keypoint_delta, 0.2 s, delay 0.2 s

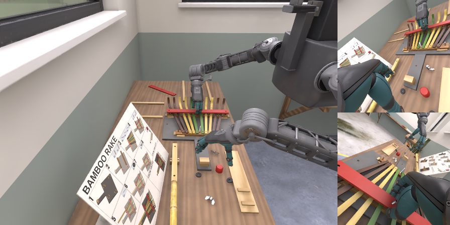R 165 609 982, -2 100 0, -4 0 -100, 27, tips 14 24 125, 23 66 125, 6 66 125, -10 43 56. L 171 529 543, 0 100 0, 74 0 -67, 96, tips 15 12 123, 21 -106 124, 4 -106 125, -13 -107 122. Base. Camera 650, 0 54 84, 100 0 0

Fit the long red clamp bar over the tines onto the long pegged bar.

R500504500500500486501500515t501519495i499492498m500491497r500500500 B500500500
